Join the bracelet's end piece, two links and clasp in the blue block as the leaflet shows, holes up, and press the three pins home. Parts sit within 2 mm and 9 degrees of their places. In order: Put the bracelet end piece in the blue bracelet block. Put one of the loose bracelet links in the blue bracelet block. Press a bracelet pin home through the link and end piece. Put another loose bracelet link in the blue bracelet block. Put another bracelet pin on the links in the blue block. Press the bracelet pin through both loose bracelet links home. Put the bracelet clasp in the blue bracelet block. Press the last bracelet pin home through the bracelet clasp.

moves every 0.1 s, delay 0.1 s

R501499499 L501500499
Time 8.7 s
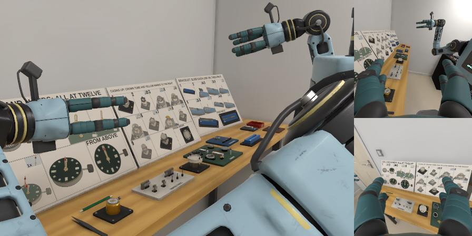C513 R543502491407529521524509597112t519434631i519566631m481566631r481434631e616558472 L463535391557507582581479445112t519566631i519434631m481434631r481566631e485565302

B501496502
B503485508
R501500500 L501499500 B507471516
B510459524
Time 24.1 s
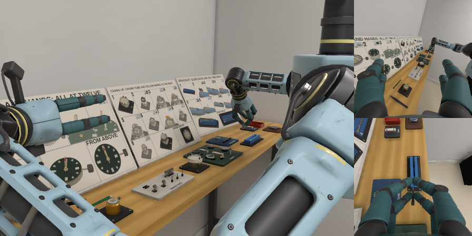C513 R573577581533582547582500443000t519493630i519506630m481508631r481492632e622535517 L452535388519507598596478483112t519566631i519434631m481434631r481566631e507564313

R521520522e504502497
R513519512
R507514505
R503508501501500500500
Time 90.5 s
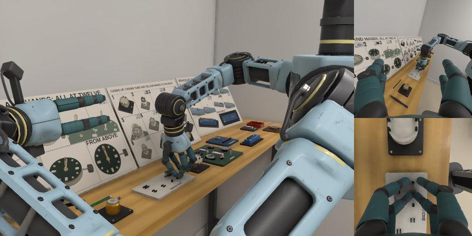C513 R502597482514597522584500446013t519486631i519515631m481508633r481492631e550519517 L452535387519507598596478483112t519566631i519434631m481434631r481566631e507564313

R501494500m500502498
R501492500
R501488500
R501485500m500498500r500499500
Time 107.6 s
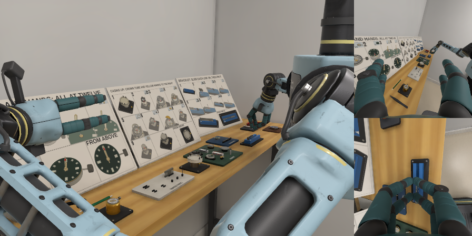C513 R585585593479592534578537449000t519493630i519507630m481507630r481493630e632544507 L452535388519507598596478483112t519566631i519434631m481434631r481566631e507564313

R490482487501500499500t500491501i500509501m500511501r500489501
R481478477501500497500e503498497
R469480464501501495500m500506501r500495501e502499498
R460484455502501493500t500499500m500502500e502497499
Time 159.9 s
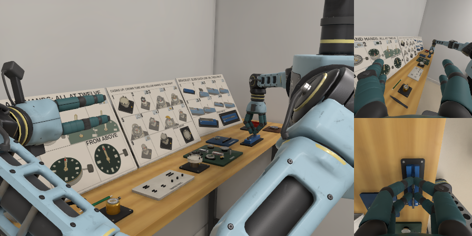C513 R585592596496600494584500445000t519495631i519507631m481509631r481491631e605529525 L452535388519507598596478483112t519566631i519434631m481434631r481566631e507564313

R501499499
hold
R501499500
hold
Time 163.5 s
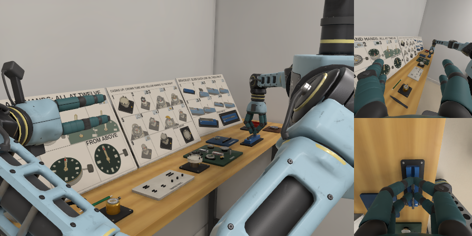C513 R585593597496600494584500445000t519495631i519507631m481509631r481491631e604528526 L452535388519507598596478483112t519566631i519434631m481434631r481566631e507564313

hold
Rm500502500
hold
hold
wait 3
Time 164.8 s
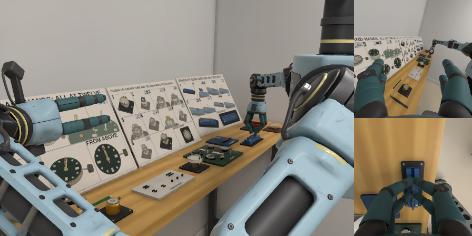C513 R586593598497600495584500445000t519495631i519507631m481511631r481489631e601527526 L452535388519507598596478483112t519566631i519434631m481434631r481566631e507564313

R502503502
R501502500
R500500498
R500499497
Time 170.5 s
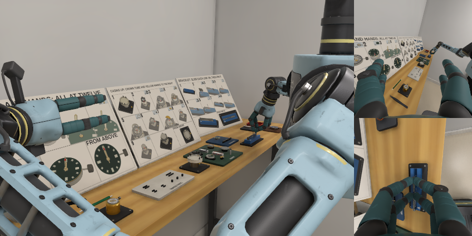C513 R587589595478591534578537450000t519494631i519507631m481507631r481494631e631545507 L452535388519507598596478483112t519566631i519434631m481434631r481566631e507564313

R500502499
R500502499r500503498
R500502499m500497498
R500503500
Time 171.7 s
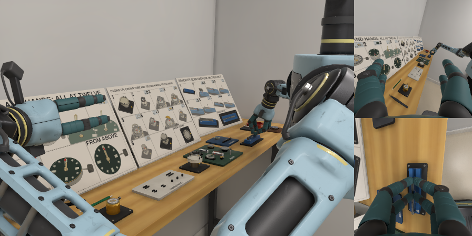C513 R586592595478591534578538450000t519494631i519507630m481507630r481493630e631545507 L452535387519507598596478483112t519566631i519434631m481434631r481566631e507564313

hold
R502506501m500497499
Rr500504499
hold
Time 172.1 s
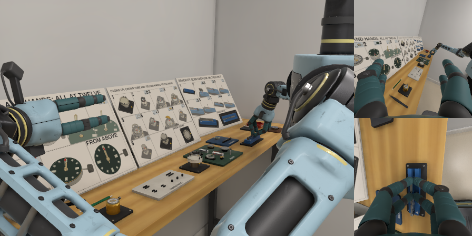C513 R586593595478591534578538450000t519494631i519507630m481507630r481493630e631545507 L452535387519507598596478483112t519566631i519434631m481434631r481566631e507564313

hold
R501499500
R501493499
R501484497e502499499
R502477493501501499500e504499497
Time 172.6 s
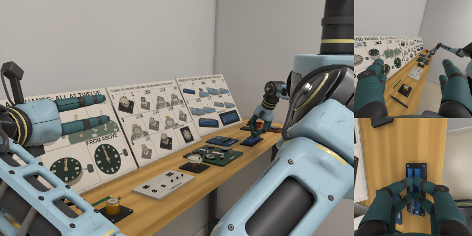C513 R587593595478591534578537449000t519494631i519507630m481507630r481494630e632545507 L452535388519507598596478483112t519566631i519434631m481434631r481566631e507564313

R505482480501501497500e511502488
R508492465500501495500e518504478
R511503454500501494500
R512508450500501494500
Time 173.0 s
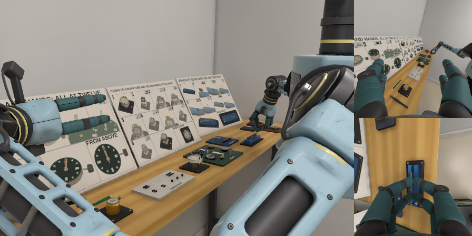C513 R588588588482592535579535449000t519494631i519507630m481507630r481494630e637546501 L452535388519507598596478483112t519566631i519434631m481434631r481566631e507564313

R512510450499501494500
R511510452499501494500
R510509458499501495500e518489473
R508507466499501496500e515487478
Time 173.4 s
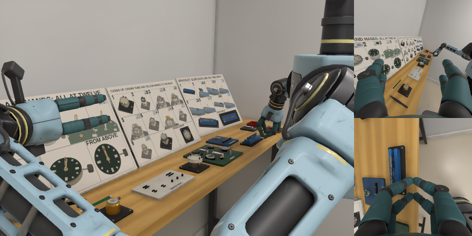C513 R593591572490593536580529448000t519494631i519507630m481507630r481494630e645545489 L452535388519507598596478483112t519566631i519434631m481434631r481566631e507564313

R506505475499500497500e512481486
R504504483e509479492
Re505483498
R501501496499500500500
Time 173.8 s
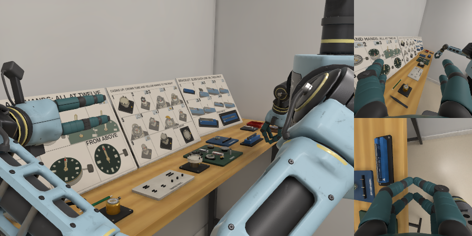C513 R595593563493593536581526448000t519494631i519507630m481507630r481494630e649539485 L452535388519507598596478483112t519566631i519434631m481434631r481566631e507564313

hold
hold
hold
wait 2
R502500500
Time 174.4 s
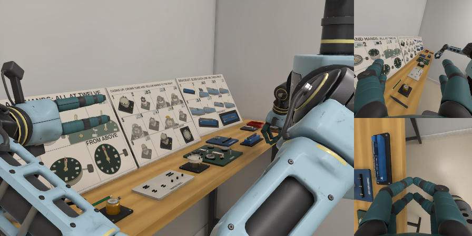C513 R595593563493593535581526447000t519494631i519507630m481507630r481494630e649538486 L452535388519507598596478483112t519566631i519434631m481434631r481566631e507564313

hold
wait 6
Rt500501499
R500499499
R500497499500500498500t500497500i500502500m500501500r500499500
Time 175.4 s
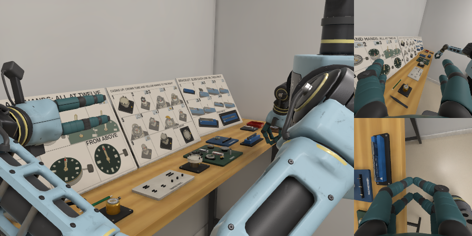C513 R595593563493593535581526447000t519493630i519507630m481507630r481494630e649538486 L452535388519507598596478483112t519566631i519434631m481434631r481566631e507564313

R500494499501500497500t500488501i500512501m500510501r500490501e500488505
R500489499502501493500t500481501i500519501m500516501r500483501e500478509
R499484499502501490500m500515501
R498480498502501487500t500491500i500510500m500510500r500490500
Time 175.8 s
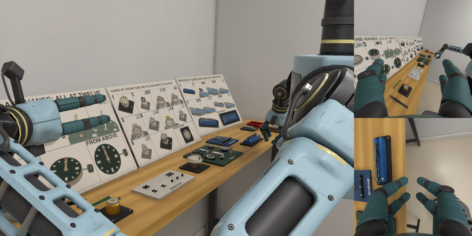C513 R595590563500593537582521447028t519477631i519522631m481519631r481481631e649532488 L452535388519507598596478483112t519566631i519434631m481434631r481566631e507564313

R498479499502501487500t500498500
R498479499503502486500i500501500
R498479499503502486500t500501500i500499500
R498480499503502487500
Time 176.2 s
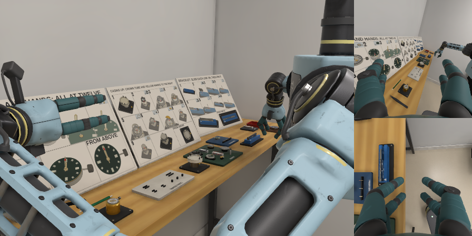C513 R594583563515590540584510446034t519475631i519525631m481524631r481476631e646527494 L452535388519507598596478483112t519566631i519434631m481434631r481566631e507564313

R499482499502501488500t500501500m500499500
R499487499502501491500
R500491499501500494500i500499500
Rt500501500r500501500
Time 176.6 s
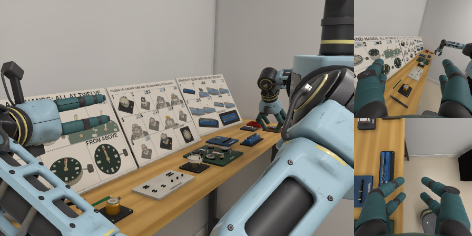C513 R594578563526587542584501445032t519476631i519524631m481523631r481476631e644524498 L452535388519507598596478483112t519566631i519434631m481434631r481566631e507564313

R501497499
hold
hold
hold
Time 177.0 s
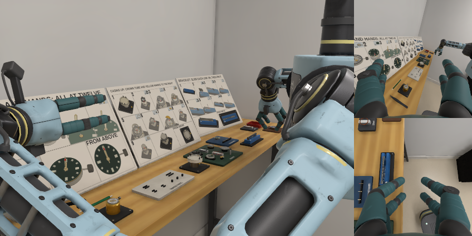C513 R594577563527587542584500446031t519477631i519524631m481523631r481477631e643524498 L452535388519507598596478483112t519566631i519434631m481434631r481566631e507564313

hold
hold
hold
hold
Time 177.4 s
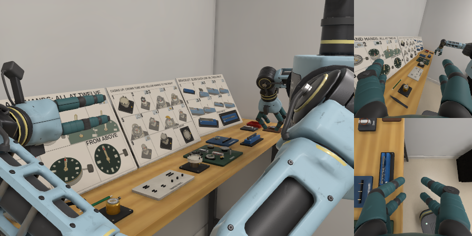C513 R594577563527587542584500446031t519477631i519524631m481523631r481477631e643524498 L452535388519507598596478483112t519566631i519434631m481434631r481566631e507564313

hold
hold
hold
hold
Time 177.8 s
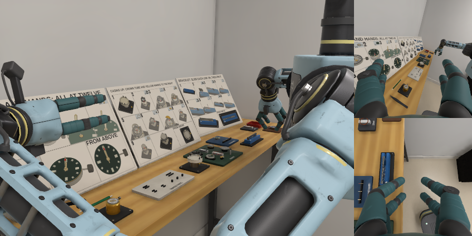C513 R594577563527587542584500446031t519477631i519524631m481523631r481477631e643524498 L452535388519507598596478483112t519566631i519434631m481434631r481566631e507564313

done
